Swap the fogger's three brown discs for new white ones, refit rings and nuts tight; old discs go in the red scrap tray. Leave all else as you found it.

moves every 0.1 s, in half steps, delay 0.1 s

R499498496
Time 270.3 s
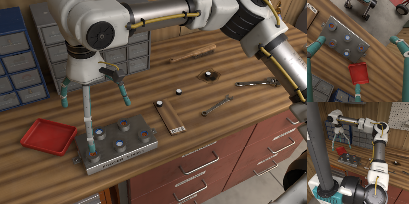C546 R464630358500600500417500444175t500404700i583548700m417548700e550570387

R500496496t500506500i495497500m505497500
R500494496t500512500i490494500m510494500
R501494497t500511500i490494500m510494500
Rt500511500i491495500m509495500
Rt500511500i490495500m510495500
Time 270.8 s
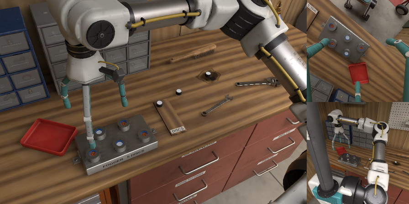C546 R464629357500600500417500444156t500416700i573542700m427542700e550570387

R499498496t500511500i491495500m509495500
Rt500511500i491495500m509495500
Rt500511500i491494500m509494500
Rt500511500i491494500m509494500
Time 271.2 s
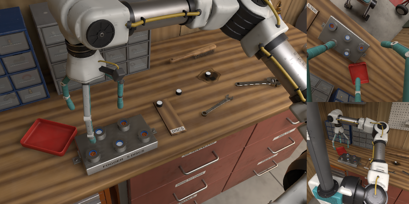C546 R464629357500600500417500444128t500430700i561536700m439536700e550570387

Rt500511500i490494500m510494500
R500496494t500511500i490495500m510495500
Rt500511500i490495500m510495500
Rt500512500i490494500m510494500
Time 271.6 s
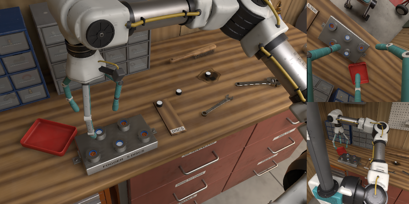C546 R464629357500600500417500444098t500446700i548528700m452528700e550570386

Rt500512500i490494500m510494500
Rt500512500i490494500m510494500
Rt500512500i489494500m511494500
Rt500506500i495497500m505497500
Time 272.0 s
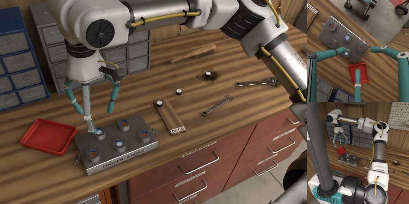C546 R464629357500600500417500444067t500462700i535520700m465520700e550569386

Rt500503500i495497500m505497500
Rt500505499i495497499m505497499
R499500498500502500500t500501500i497498500m503498500
R499502498500506500500
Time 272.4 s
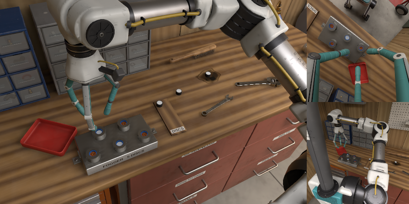C546 R464629357500600500417500444049t500470700i527516700m473516700e550569386

R499504498502514499500t500498500
R497508497502522499500e498506501
R497512497500530500500e495512504
R497516497500536500500e494518507
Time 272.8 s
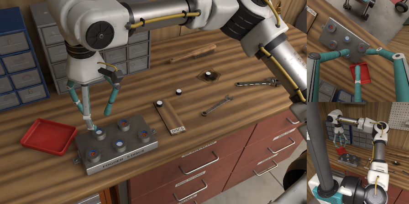C546 R464630357500600500414500450048t500470699i526515700m474515700e550569386

R495518498500544500500e494520507
R495520498502552499500e493520505
R494522496502558499500e491524505
R495526498500564500500e492524507
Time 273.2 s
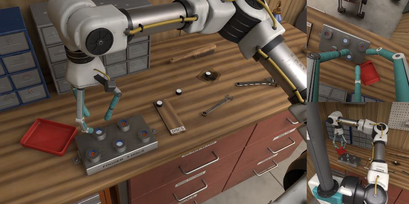C546 R463633357500600500404500473048t500469699i526515700m474515700e549572387

R495530498500568500500e492524507
R495532498501574502500e492522507
R494532496500578500500e495528508
R493534494500580500500e492530507
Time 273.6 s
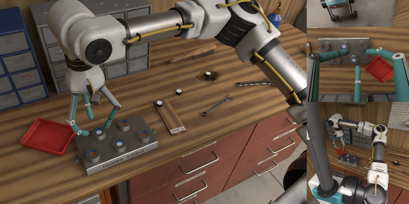C546 R462638357501600500401500513048t500469699i526515700m474515700e548576388

R494534496502582499500e489528504
R495536493502584499500e494530507
R495536493503586501500e492532507
R495536493501584502500e495532508
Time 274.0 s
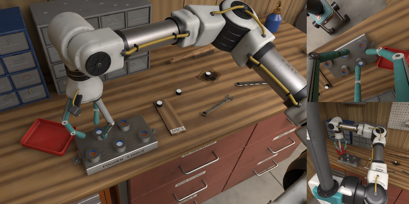C546 R461644357501600500419501559048t500469699i526515700m474515700e546580389

R495536493501584502500e494530507
R495532491500582500500e496528506
R496530489500580500500e491532504
R496530491500576500500e496530506
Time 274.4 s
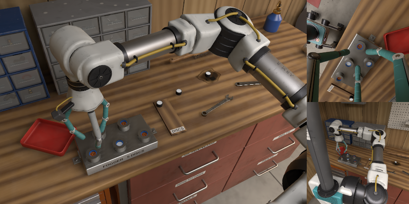C546 R460651356500600500458500591048t500469699i526515700m474515700e545585390

R495530493500572500500e495526504
R497526493501566502500e498524505
R498522490501560502500e494520502
R498522490501554502500e497520503
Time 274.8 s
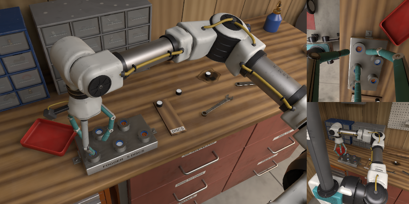C546 R460656355501600500501500600048t500469699i526515700m474515700e544590391

R497520493500548500500e496518501
R497516493500542500500e496518501
R498512494500534500500e496518501
R500508496500526500500
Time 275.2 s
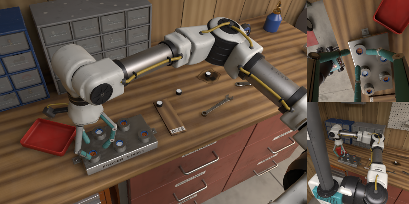C546 R459660354500600500531500595048t500469699i526515700m474515700e543593391

R500506496500518500500
hold
R499500496500504500500
hold
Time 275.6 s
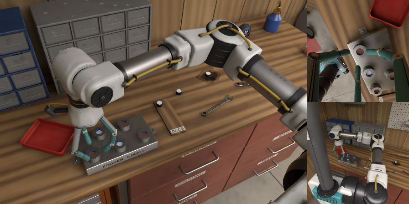C546 R459662354500600500543500590048t500469699i526515700m474515700e543594391

hold
R494504502
R488514507
R488530507
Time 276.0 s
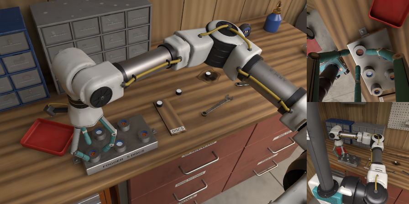C546 R459662354500600500544500590048t500469699i526515700m474515700e543594391

R493542503
R497544499
R501536497
R501522497
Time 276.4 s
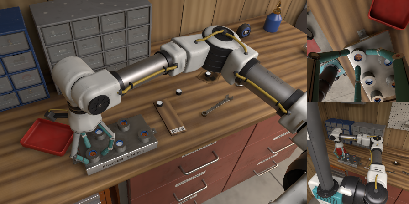C546 R458669355500600500544500590048t500469699i526515700m474515700e542598391

R501510497
hold
hold
R499498498500502500500t500503500i497498500m503498500
Rt500505500i495497500m505497500
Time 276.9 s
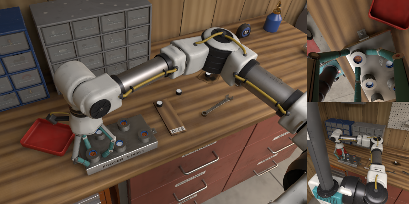C546 R458671355500600500544500590048t500470699i526515700m474515700e542600392

R499498496500504500500t500505500i495497500m505497500
R499498496t500505500i495497500m505497500
Rt500501500i498499499m503499499
Rt500507498i489494496m511494496
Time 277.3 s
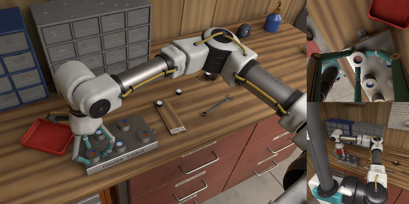C546 R458671355500600500546500589038t500475700i522513700m478513700e542600392

R499498498502498499500t500514496i481489493m519489493
R499498496502492499500t500518494i476487491m524486491
R499498498500474500500
R499498498500452500500t500516495
R501498497500438500500i478485491m524488491
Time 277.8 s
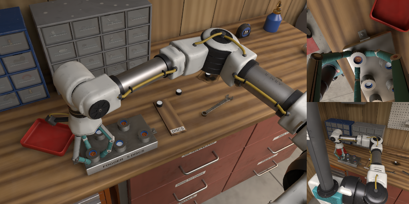C546 R457671355500600500537500593035t500477698i519513699m478511699e542600391

R501498497500432500500i481484492m525490491
R501496497500430500500i483481493m528492491e500500500
R499496498500430500500i484478492m528496492
R499496498501430502500i486475492m528500492
